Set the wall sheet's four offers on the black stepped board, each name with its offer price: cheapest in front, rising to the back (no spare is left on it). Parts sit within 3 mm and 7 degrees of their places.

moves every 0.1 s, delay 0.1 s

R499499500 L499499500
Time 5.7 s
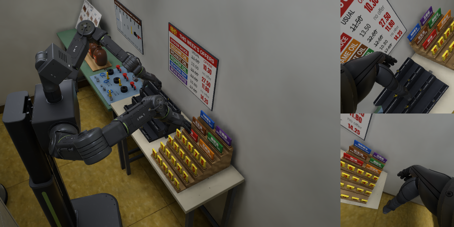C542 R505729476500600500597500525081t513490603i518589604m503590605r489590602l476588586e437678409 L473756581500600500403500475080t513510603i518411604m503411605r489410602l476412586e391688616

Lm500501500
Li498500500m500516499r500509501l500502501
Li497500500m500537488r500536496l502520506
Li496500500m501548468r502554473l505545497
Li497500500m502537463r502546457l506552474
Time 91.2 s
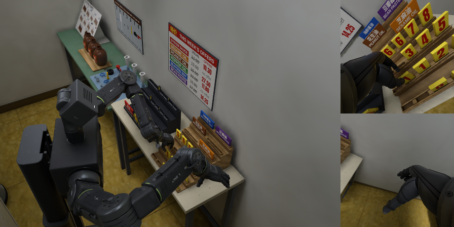C542 R537734414500600500598500518081t513490603i518589604m503590605r489590602l476588586e464684352 L496809521500600500414500449010t512477604i513444606m505463562r492467555l482467550e441733569

hold
hold
hold
L499500501
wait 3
L499504500
L498509500
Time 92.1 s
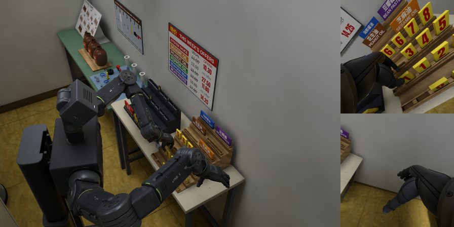C542 R537734414500600500598500518081t513490603i518589604m503590605r489590602l476588586e464684352 L496809521500600500414500449010t512477604i513444606m505463562r492467555l482467550e441733569

L498514500
L498517500t500497500i500505499
L499516500t500495500i500507500
L499513500
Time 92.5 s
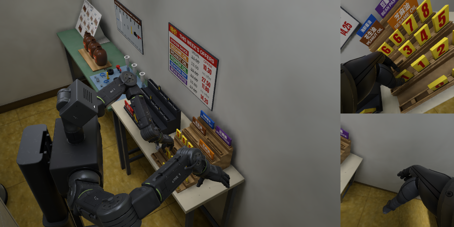C542 R537734414500600500598500518081t513490603i518589604m503590605r489590602l476588586e464684352 L496813521500600500414500449009t512477604i513445606m505463562r492467555l482467550e441735568

L499508500t500495500i500505500
L499504500t500496500i501507500
Lt500496500i501507499
Lt500498500i500504500
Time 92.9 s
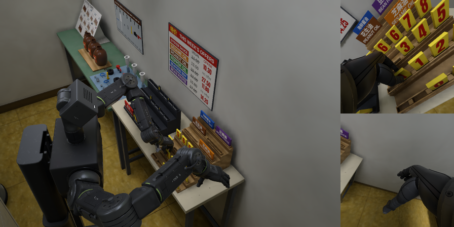C542 R537734414500600500598500518081t513490603i518589604m503590605r489590602l476588586e464684352 L496816521500600500414500449001t512471605i513452606m505463562r492467555l482467550e442737568

Lt501496498i501504498m500500499r500499499l500500499
Lm500500498r500500498l500500498
hold
Lt500496499m500500498r500500498l500500498
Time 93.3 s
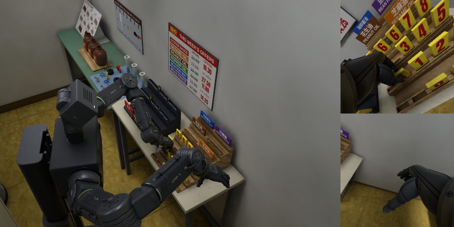C542 R537734414500600500598500518081t513490603i518589604m503590605r489590602l476588586e464684352 L496816521500600500414500449000t513471604i514454606m505463561r492466555l482467549e442737568

L499498499
L499492499
L499484500e499490501
L498471503
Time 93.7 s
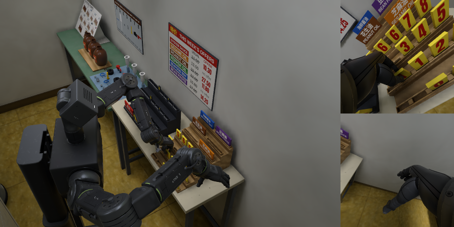C542 R537734414500600500598500518081t513490603i518589604m503590605r489590602l476588586e464684352 L496816521500600500414500449000t513471604i514453606m505463559r492466553l482467548e442737568

L495461509500499499500
L490456522
L484458535
L478466550
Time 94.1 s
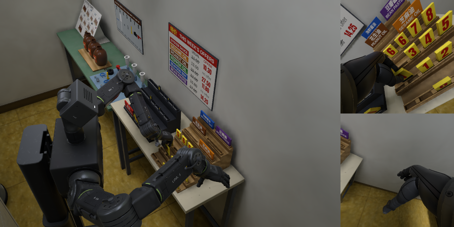C542 R537734414500600500598500518081t513490603i518589604m503590605r489590602l476588586e464684352 L495805524501600500414501449000t513471604i514453606m505463559r492466553l482467548e437732571

L473477560501500500500
L470487566
L469495569501499500500
L469499570
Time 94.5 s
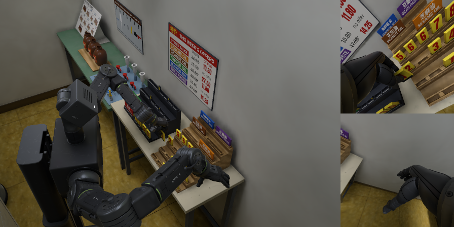C542 R537734414500600500598500518081t513490603i518589604m503590605r489590602l476588586e464684352 L488797541501600500414501449000t513471604i514453606m505463559r492466553l482467548e413731578

L469501571501499499500e427515491
L469502570e435514488
L469502570e443515485
L469503570
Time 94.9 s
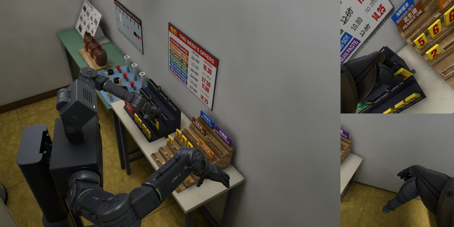C542 R537734414500600500598500518081t513490603i518589604m503590605r489590602l476588586e464684352 L479797564501600501415501448000t512471604i514453606m505463559r492466553l482467548e388735576

L469503570
L469503569501499499500
L470503567
L474505559e487502494
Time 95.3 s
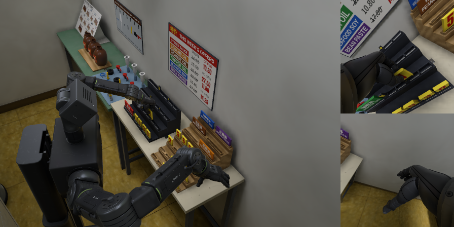C542 R537734414500600500598500518081t513490603i518589604m503590605r489590602l476588586e465683352 L469798586502600500415502448000t512471604i514453606m505463559r492466553l482467548e375738572

L478508548
L484511534
L489512521
L494511511
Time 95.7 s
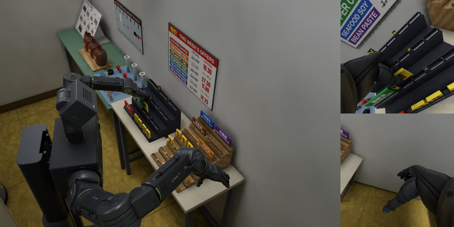C542 R537734415500600500598500518081t513490603i518589604m503590605r489590602l476588586e465684352 L462801603502600501415502447000t512471604i514453606m505463559r492466553l482467548e372738570

L497508505t502496499m500500499r500499499l500500499
hold
hold
L499500499
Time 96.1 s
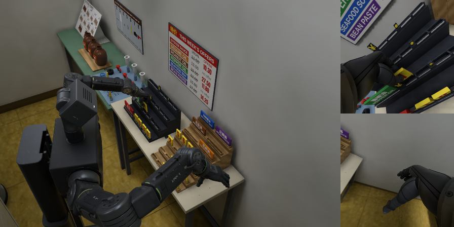C542 R537734415500600500598500518081t513490603i518589604m503590605r489590602l476588586e465684352 L461804606502600501415503447000t513471604i514453606m505463559r492466552l482467547e372738571

hold
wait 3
L500499498
hold
hold
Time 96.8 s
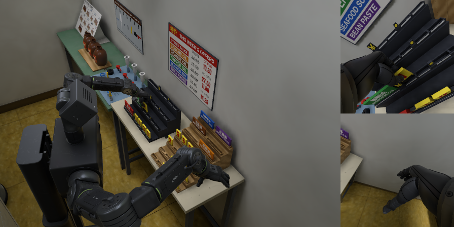C542 R537734415500600500598500518081t513490603i518589604m503590605r489590602l476588586e465684352 L461804606502600501415503447000t514471604i514453606m505463558r492465552l482467547e372738571

L499499498
hold
hold
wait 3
Lt499496499
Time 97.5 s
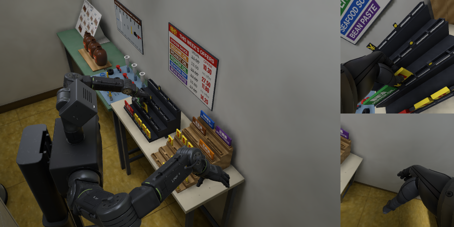C542 R537734415500600500598500518081t513490603i518589604m503590605r489590602l476588586e465684352 L461804606502600501415503447000t514471604i514453606m505463558r492465552l482467547e372738571

hold
hold
hold
hold
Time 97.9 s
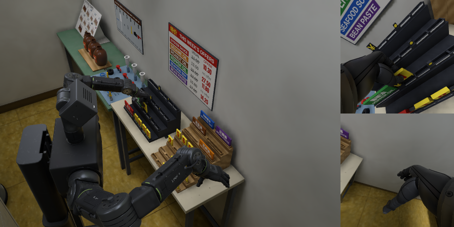C542 R537734415500600500598500518081t513490603i518589604m503590605r489590602l476588586e465684352 L461804606502600501415503447000t512471604i514453606m505463558r492465552l482467547e372738571

hold
L499499499500500501500
L499500499500499503500
L499501499500499504500t501496499
L499503499
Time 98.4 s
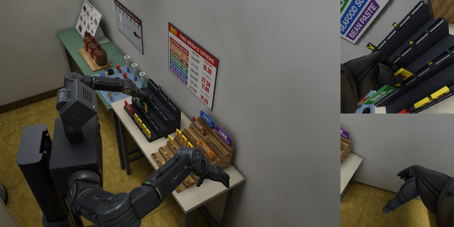C542 R537734415500600500598500518081t513490603i518589604m503590605r489590602l476588586e465684352 L461804606500600501415501447000t512471604i514453606m505463558r492465552l482467547e373738571

L499504499500499502500
L499505499
L500505499
L500505499
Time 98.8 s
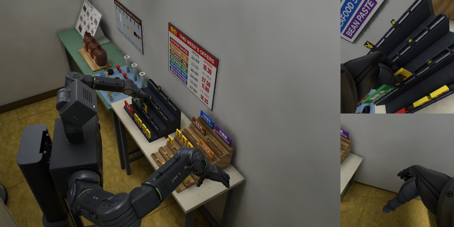C542 R537734415500600500598500518081t513490603i518589604m503590605r489590602l476588586e465684352 L461806606498600501416499446000t513471604i514453606m505463558r492465552l482467547e374737571

L500505499
L499505499
L499505499
hold
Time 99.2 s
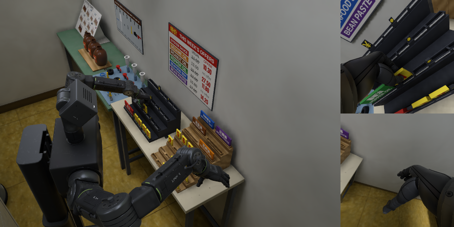C542 R537734415500600500598500518081t513490603i518589604m503590605r489590602l476588586e465684352 L461808606498600501416499446000t513471604i514453606m505463558r492465552l482467547e375737572

hold
hold
hold
Lt501497499i500503499
L499498499t500499500i500501500
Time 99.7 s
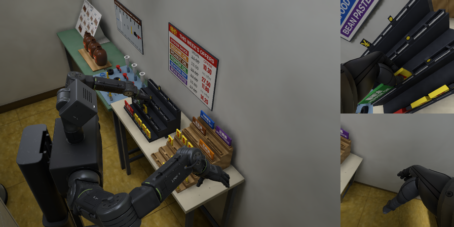C542 R537734415500600500598500518081t513490603i518589604m503590605r489590602l476588586e465684352 L461809606498600501416499446000t513471604i514453606m505463558r492465552l482467547e375737572

Lt500501500i500499500
Lt500502500i500499500
Lt500502500i500498500
Lt500503500i500497500
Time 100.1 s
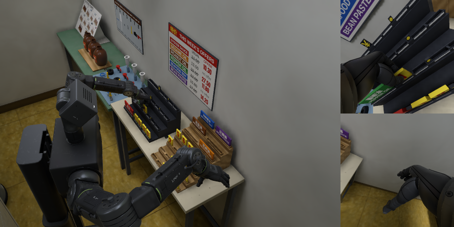C542 R537734415500600500598500518081t513490603i518589604m503590605r489590602l476588586e465684352 L461808606498600501416499446002t513472604i514452606m505463558r492465552l482467547e375737572

Lt500506500i499493500m500500501r500500501l500500501
Lt500504500i499493500m500500502r500500502
Lr500501502
Lm500500502r500500502l500500501
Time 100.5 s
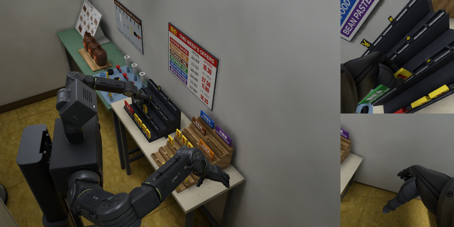C542 R537734415500600500598500518081t513490603i518589604m503590605r489590602l476588586e465684352 L461808606498600501416499446009t512477604i513446606m506463560r492466553l482467548e375737572

L500497500m500500502l500500501
L500491499r500500502l500500501
L500484498l501500501
L502475492500501500500
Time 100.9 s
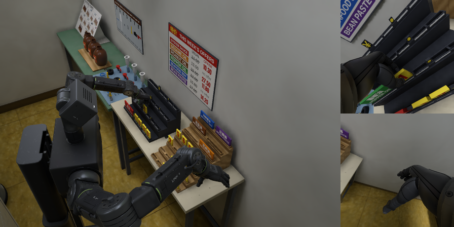C542 R537734415500600500598500518081t513490603i518589604m503590605r489590602l476588586e465684352 L461807606498600501416499446011t513477604i513444606m506463562r492466555l482467549e375737572

L505469484500501499500l501500501
L512471470e496502498
L519478455e503503501
L525488443e511501505
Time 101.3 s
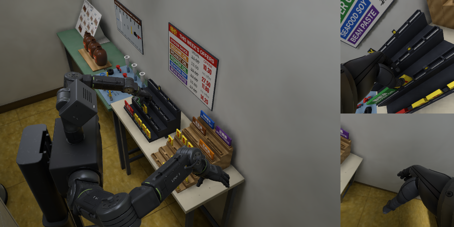C542 R537734415500600500598500518081t513490603i518589604m503590605r489590602l476588586e465684352 L463799600499600501416499446011t513477604i513444606m506463562r492466556l482467550e373737571

L528496435499501500500e519500508
L529501432
L530503430499501499500
L530504429
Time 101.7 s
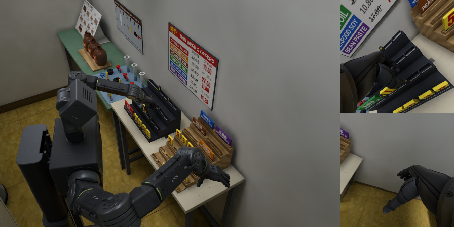C542 R537734415500600500598500518081t513490603i518589604m503590605r489590602l476588586e465683352 L472797580498600501415499447011t513477604i513444606m506463562r492466556l482467550e378737573

L530505429500501499500
L530505429
L530505429
L530505429499501499500
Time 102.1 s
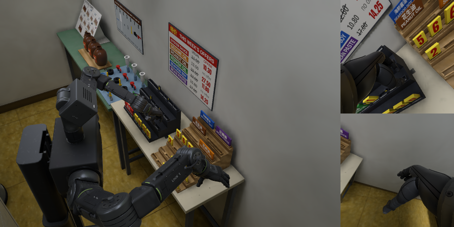C542 R537734414500600500598500518081t513490603i518589604m503590605r489590602l476588586e465683352 L482799558499600501415500447011t513477604i513444606m506463562r492466556l482467550e394733577

L530505429
L530505429
Re500500500 L529505429e586495478
L529505430499501499500e582498472
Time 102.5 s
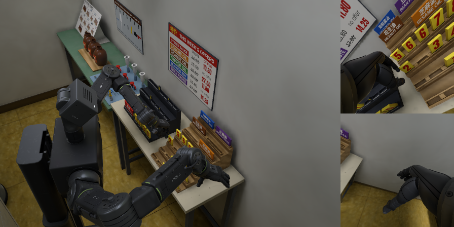C542 R537734414500600500598500518081t513490603i518589604m503590605r489590602l476588586e465683352 L492801536500600501415500448011t513477604i513444606m506463562r492466556l482467550e420730576

L527506433e577499465
L524509441e567496464
L519511452e555496465
L513513466
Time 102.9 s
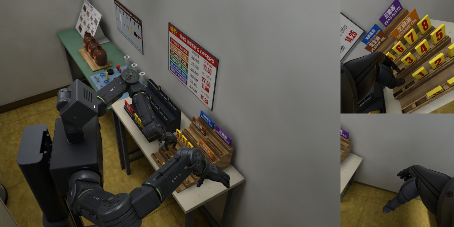C542 R537734414500600500598500518081t513490603i518589604m503590605r489590602l476588586e464683352 L501804516500600500414500449011t513477604i513444606m506463562r492466556l482467550e445730567

L508513479
L504511489
L501509495
hold
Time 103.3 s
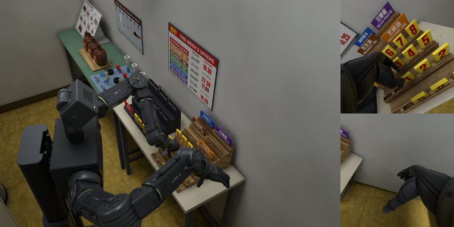C542 R537734414500600500598500518081t513490603i518589604m503590605r489590602l476588586e464683352 L504808509500600500414500449011t513477604i513444606m506463562r492466556l482467550e455730559

hold
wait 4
L499500501
L499500502
hold
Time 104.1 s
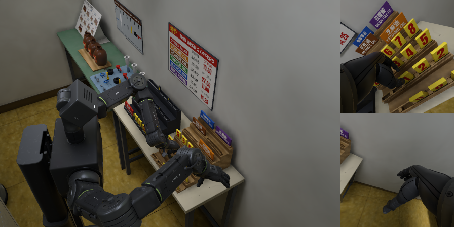C542 R537734414500600500598500518081t513490603i518589604m503590605r489590602l476588586e464683352 L504809508500600500414500449011t513477604i513444606m506463562r492466556l482467550e455731559

hold
hold
hold
L499504500
L498509500
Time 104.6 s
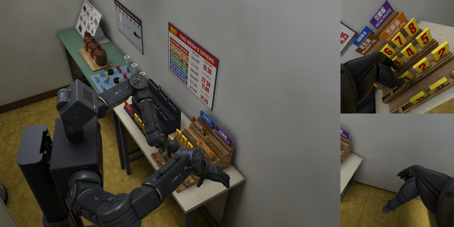C542 R537734414500600500598500518081t513490603i518589604m503590605r489590602l476588586e464683352 L504809509500600500414500449011t513477604i513444606m506463562r492466556l482467550e455731559

L498514500
L498516500t500497500i500504500
L499515501t500495500i500506500
L499513501i500507500
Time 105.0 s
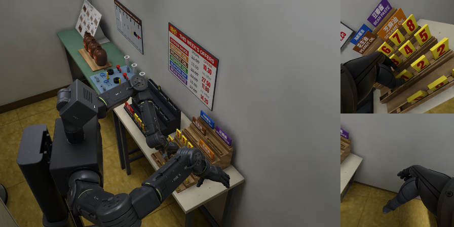C542 R537734414500600500598500518081t513490603i518589604m503590605r489590602l476588586e464683352 L504813509500600500414500449010t513477604i513445606m506463562r492466556l482467550e456734558

L499509501t500496500i501507500
L499505500t500496500i501507500
Lt500496500i501507499
Lt500497500
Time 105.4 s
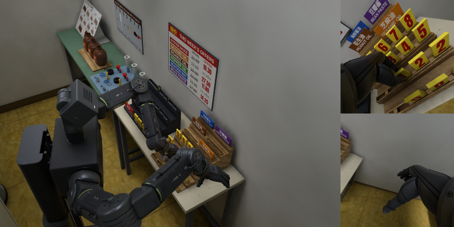C542 R537734414500600500598500518081t513490603i518589604m503590605r489590602l476588586e464683352 L504816509500600500414500449001t513472605i513452606m506463562r492466556l482467550e456736558

Lt500496499i501506498r500500499
Li501504498m500500498r500500498l500500499
Ll500500498
Lm500500497r500500497
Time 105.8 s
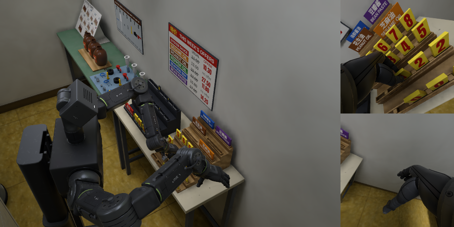C542 R537734414500600500598500518081t513490603i518589604m503590605r489590602l476588586e464683352 L504816509500600500414500449000t512472605i514454606m506463562r492466555l482467550e456736558

L499498500
L499493500
L499485500e500488501
L497474503
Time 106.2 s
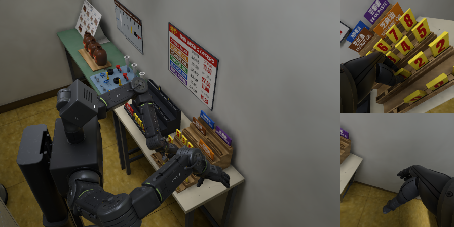C542 R537734414500600500598500518081t513490603i518589604m503590605r489590602l476588586e464683352 L504816509500600500414500449000t513471605i514454606m506463559r492466553l482467548e456736558

L495464509
L490460521
L485461534501500500500
L479468547
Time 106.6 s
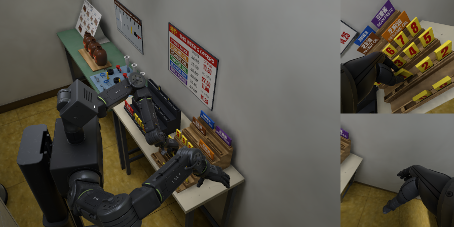C542 R537734414500600500598500518081t513490603i518589604m503590605r489590602l476588586e464684352 L503806511501600500414500449000t512471605i514454606m506463559r492466552l482467548e452730561

L475476557501499500500e433490536
L472484563e424498533
L471489565500499499500t501496499i500504499l500500499e419505527
L470492565e415515521
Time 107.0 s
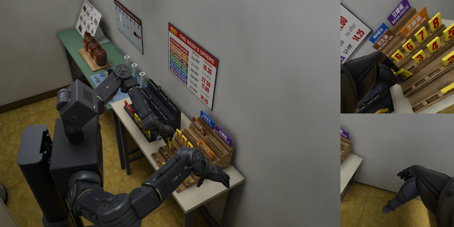C542 R537734414500600500598500518081t513490603i518589604m503590605r489590602l476588586e464684352 L496798528501600501414501448000t512471605i514454606m506463559r492466552l482467548e433726572

L470493566
L469494567
L470494567501499500500
L470494567
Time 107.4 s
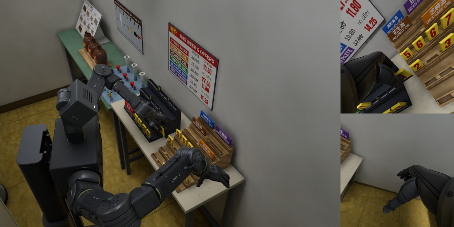C542 R537734414500600500598500518081t513490603i518589604m503590605r489590602l476588586e464684352 L487795549501600500414501448000t513471605i513454606m506463559r492466552l482467547e405731578

L470494567
L470495567
L470497566e456513486
L471503564e464512487
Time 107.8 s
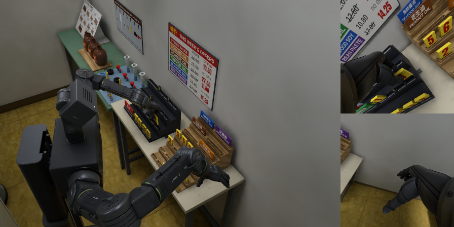C542 R537734414500600500598500518081t513490603i518589604m503590605r489590602l476588586e464684352 L478794570501600500415501448000t513471605i513454606m506463559r492466552l482467547e385736575

L474509559
L479517548
L484522535
L489522522
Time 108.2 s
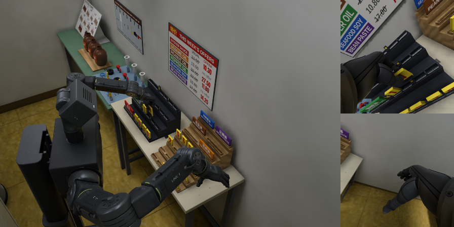C542 R537734415500600500598500518081t513490603i518589604m503590605r489590602l476588586e465683352 L470796590501600500415501448000t513471605i513454606m506463559r492466552l482467547e375739572

L494518511
L497513504
L498509501
hold
